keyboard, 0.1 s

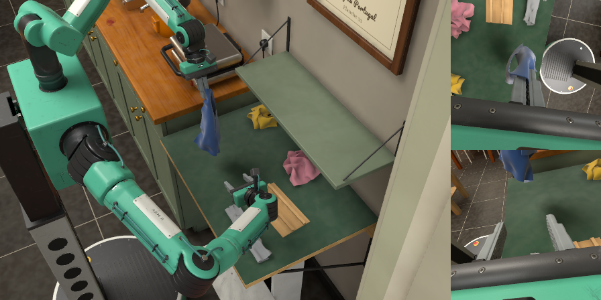R -30 1312 1103, -43 37 83, 89 1 45, 60. L -123 1083 1288, 14 95 -27, -89 0 -45, 2. Base. Camera 1504, -4 72 69, 100 5 0

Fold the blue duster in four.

R> f1 w1 L> x2
